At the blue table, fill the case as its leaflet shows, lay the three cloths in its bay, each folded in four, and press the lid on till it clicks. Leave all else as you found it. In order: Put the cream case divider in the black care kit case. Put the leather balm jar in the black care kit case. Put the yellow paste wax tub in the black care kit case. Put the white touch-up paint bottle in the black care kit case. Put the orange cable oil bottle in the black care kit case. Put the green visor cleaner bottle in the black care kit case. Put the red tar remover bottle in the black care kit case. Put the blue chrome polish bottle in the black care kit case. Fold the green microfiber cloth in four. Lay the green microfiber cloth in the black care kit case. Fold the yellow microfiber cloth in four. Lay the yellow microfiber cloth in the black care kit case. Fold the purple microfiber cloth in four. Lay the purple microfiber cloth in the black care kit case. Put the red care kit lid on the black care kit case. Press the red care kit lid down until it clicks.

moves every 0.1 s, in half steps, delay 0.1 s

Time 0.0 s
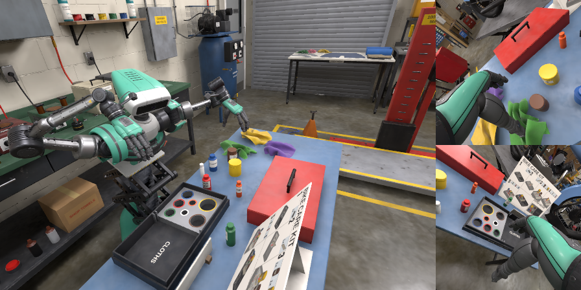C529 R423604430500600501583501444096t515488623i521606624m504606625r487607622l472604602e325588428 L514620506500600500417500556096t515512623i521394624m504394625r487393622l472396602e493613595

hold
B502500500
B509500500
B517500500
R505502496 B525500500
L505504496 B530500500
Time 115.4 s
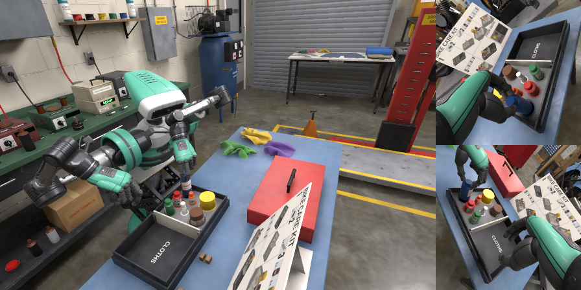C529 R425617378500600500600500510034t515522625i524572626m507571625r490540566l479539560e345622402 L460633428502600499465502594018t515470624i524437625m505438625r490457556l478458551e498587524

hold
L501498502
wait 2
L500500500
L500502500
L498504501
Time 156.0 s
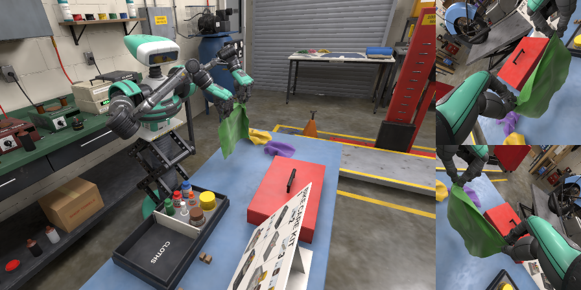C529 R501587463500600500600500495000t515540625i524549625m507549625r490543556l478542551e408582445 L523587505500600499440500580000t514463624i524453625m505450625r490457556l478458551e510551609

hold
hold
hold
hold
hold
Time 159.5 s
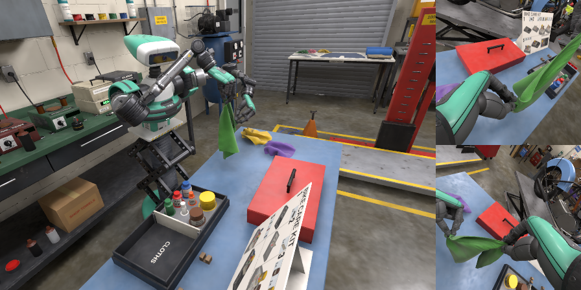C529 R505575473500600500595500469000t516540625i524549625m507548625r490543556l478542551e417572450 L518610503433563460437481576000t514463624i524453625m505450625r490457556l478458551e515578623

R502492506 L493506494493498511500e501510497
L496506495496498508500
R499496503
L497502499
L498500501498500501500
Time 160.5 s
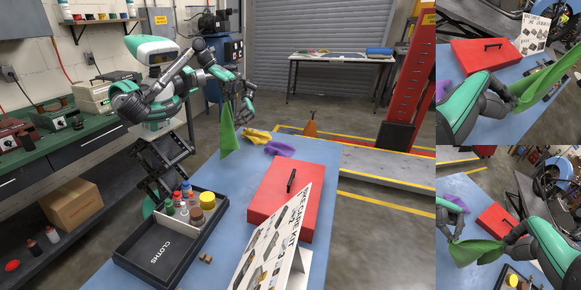C529 R506573475500600500594500467000t516540625i524549625m507548625r490543556l478542551e418570451 L517611501429556457438479575000t514463624i524453625m505450625r490457556l478458551e516580623

Lt502498498i501490501m501492499r500501504l501501503
Lt501512500i501478501m500483500r500503507l501503506
Lt500517501i500476502m500482500r500501505l501502507
Lt499518501i500483499m500484500
Lt500508500i499493499m500492500r500500502l500500503
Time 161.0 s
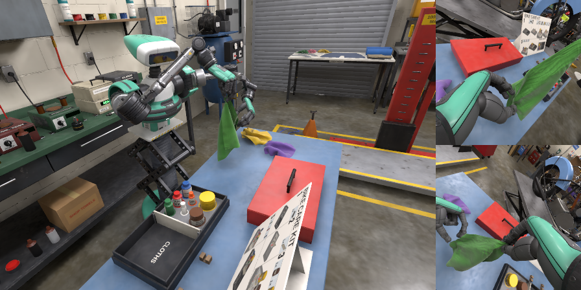C529 R506573474500600500594500467000t516540625i524549625m507548625r490543556l478542551e418570451 L517611501429556457438479575026t515474624i525431626m507433625r490459562l479461557e516580623

Lt500502500i499499499m500497500r500500502
Lr500500502
Lm500501500r500500502
hold
hold
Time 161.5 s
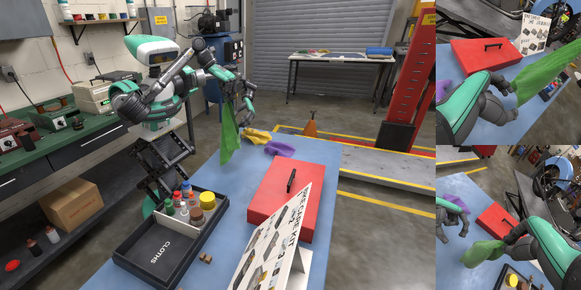C529 R506573474500600500594500467000t516540625i524549625m507548625r490543556l478542551e418570451 L517611501429556457438479575034t515478624i524428625m507428625r490459565l479461559e516580623

hold
hold
L499504504
L501508508
L505512513
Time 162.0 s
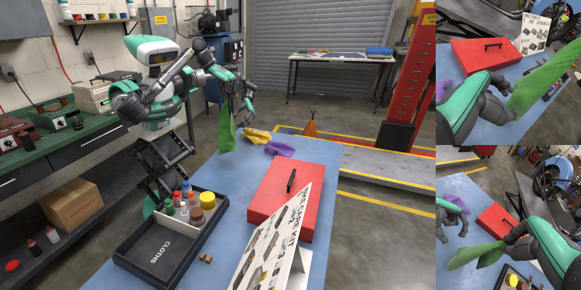C529 R506573474500600500594500467000t516540625i524549625m507548625r490543556l478542551e418570451 L517612502429556457438479575034t515478624i524428625m507429625r490459565l479461559e516580623

L507516519
L506520521
L506520521
L508518521
L507518519
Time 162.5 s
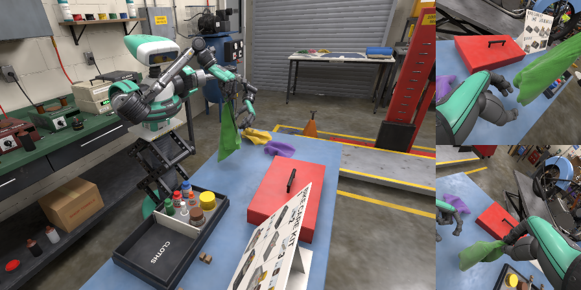C529 R506573474500600500594500467000t516540625i524549625m507548625r490543556l478542551e418570451 L518617507429556457438479575034t515478624i524428625m507429625r490459565l479461559e514583627

L504514516
L502510512
hold
L501502502
hold
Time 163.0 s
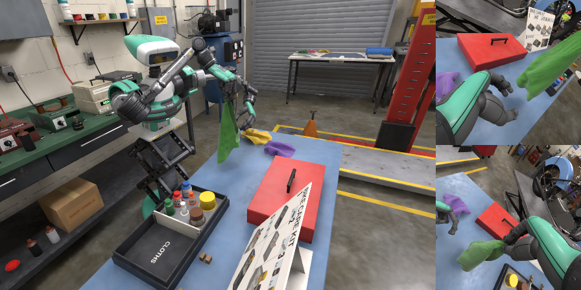C529 R506573474500600500594500467000t516540625i524549625m507548625r490543556l478542551e418570451 L519620510429556457438479575034t515478624i524428625m507429625r490459565l479461559e513584630

hold
hold
hold
hold
hold
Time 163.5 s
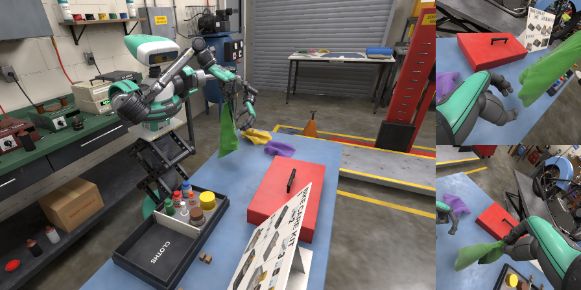C529 R506573474500600500594500467000t516540625i524549625m507548625r490543556l478542551e418570451 L519620510429556457438479575034t515478624i524428625m507429625r490459565l479461559e514584630

hold
hold
hold
hold
hold
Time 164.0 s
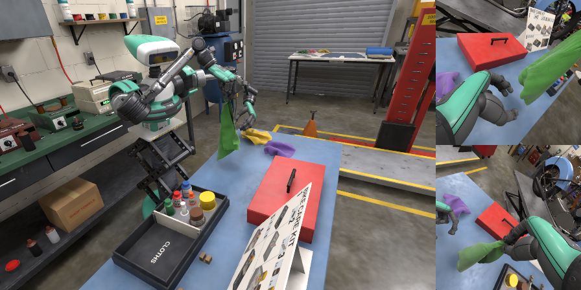C529 R506573474500600500594500467000t516540625i524549625m507548625r490543556l478542551e418570451 L519620510429556457438479575034t515478624i524428625m507429625r490459565l479461559e514584630

hold
hold
hold
hold
hold
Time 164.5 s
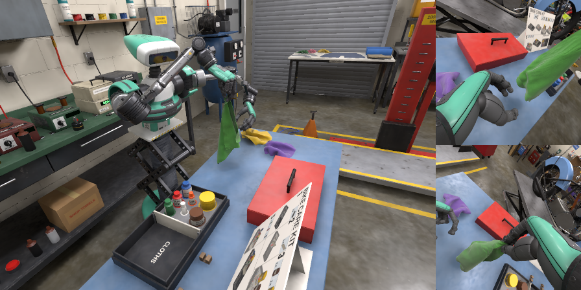C529 R506573474500600500594500467000t516540625i524549625m507548625r490543556l478542551e418570451 L519620510429556457438479575034t515478624i524428625m507429625r490459565l479461559e514584630

hold
hold
hold
hold
hold
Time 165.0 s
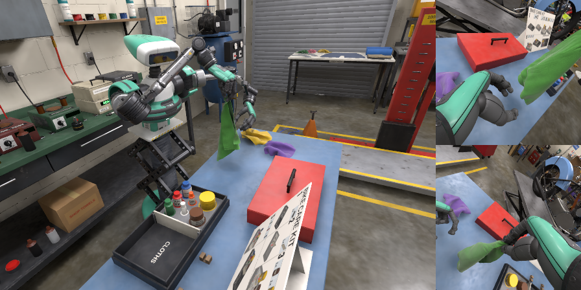C529 R506573474500600500594500467000t516540625i524549625m507548625r490543556l478542551e418570451 L519620510429556457438479575034t515478624i524428625m507429625r490459565l479461559e514584630

hold
hold
hold
hold
hold
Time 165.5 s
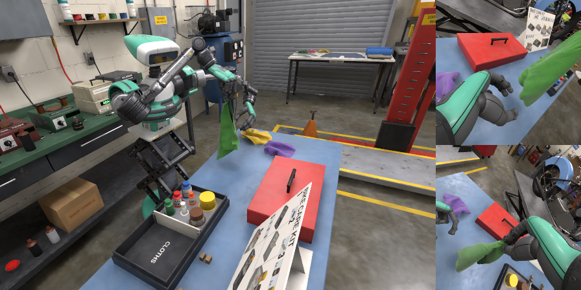C529 R506573474500600500594500467000t516540625i524549625m507548625r490543556l478542551e418570451 L519620510429556457438479575034t515478624i524428625m507429625r490459565l479461559e513584630

hold
hold
hold
hold
hold
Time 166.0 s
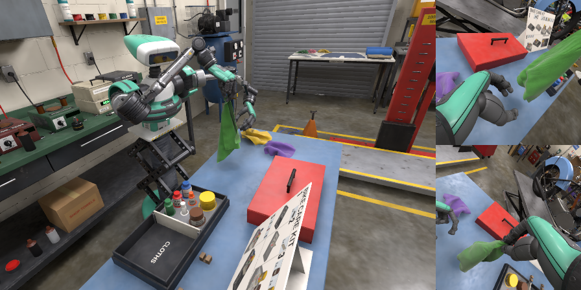C529 R506573474500600500594500467000t516540625i524549625m507548625r490543556l478542551e418570451 L519620510429556457438479575034t515478624i524428625m507429625r490459565l479461559e513584630

hold
hold
R498500501500496500500
R496500499501490497500
R496498499501488497500
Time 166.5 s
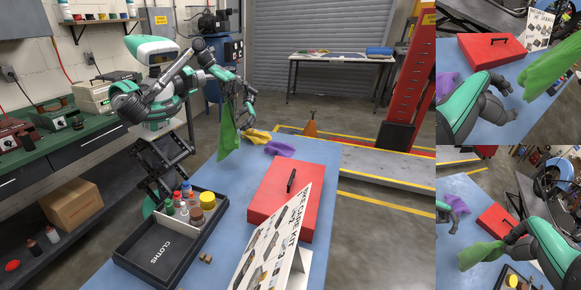C529 R506573475500600500595500469000t516540625i524549625m507548625r490543556l478542551e418571451 L520620510429556457438479575034t515478624i524428625m507429625r490459565l479461559e513584630

R496498499502484499500
R496500499502480499500
R495500498501476497500
R492500496501476497500
R493498498501474497500
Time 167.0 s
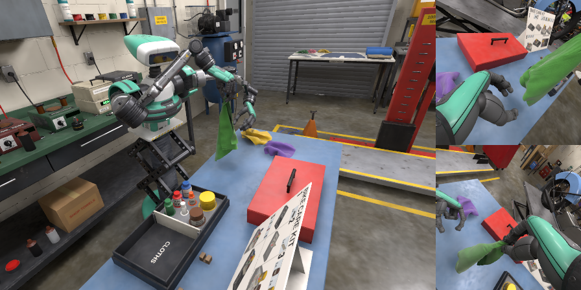C529 R504573474502600501599499486000t516540625i524549625m507549625r490543556l478542551e416573449 L520620510429556457438479575034t515478624i524428625m507429625r490459565l479461559e513584630

R493498498501474497500
R493500498501474497500
R493500498501474497500
R495498498501474497500
R493500498501474497500
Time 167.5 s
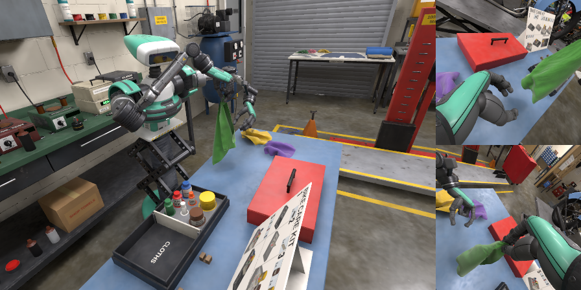C529 R503573474504600503599496510000t515540625i524549625m507549625r490543556l478542551e414576448 L519620510429556457438479575034t515478624i524428625m507429625r490459565l479461559e514584630

R493500498501472497500
R493500498501472497500
R494500500501474497500
R494500500501474497500
R495498498501474497500e500500500
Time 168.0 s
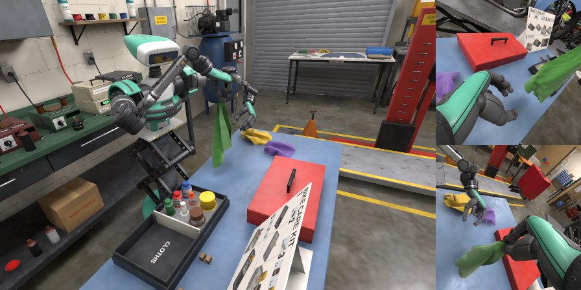C529 R501573473505600505594493534000t515541625i524549625m507549626r490543556l478542551e414579447 L519620510429556457438479575034t515478624i524428625m507429625r490459565l479461559e514584630

R495498498501474497500
R493498498501474497500
R493500498501474497500
R493500498502474499500
R493500498502474499500
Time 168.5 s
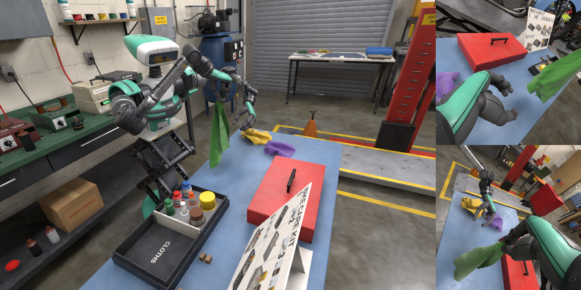C529 R500573473506600507582491556000t515541625i524549625m507549626r490543556l478542551e414580448 L519620510429556457438479575034t515478624i524428625m507429625r490459565l479461559e513584630

R493500498501474497500
R495500498501474497500
R493500498501472497500
R493498498501472497500
R493498498501474497500
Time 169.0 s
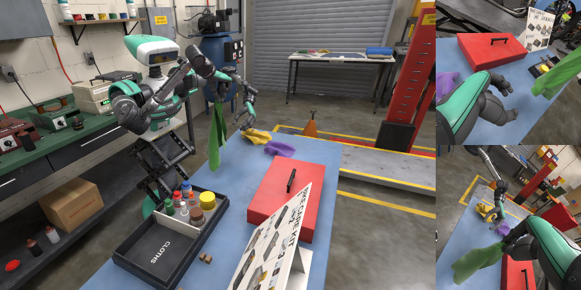C529 R498573472507599510566488575000t515541625i524549625m507550626r490543556l478542551e417581449 L519620510429556457438479575034t515478624i524428625m507429625r490459565l479461559e513584630

R494498500499474498500
R495500498500476500500
R496500499502480499500
R497500499501484497500
R496500499499486498500
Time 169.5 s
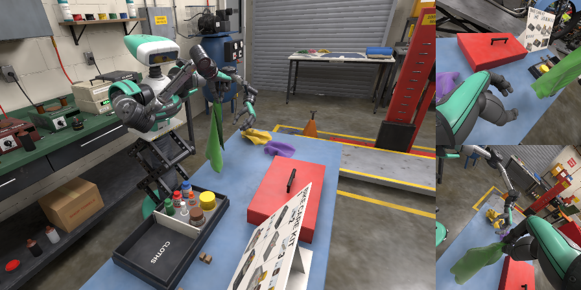C529 R497573472506599512548486587000t515541625i524548625m507550626r490543556l478542551e421580451 L520620510429556457438479575034t515478624i524428625m507429625r490459565l479461559e513584630

R496498499500488500500
R498498501500492500500
hold
hold
hold
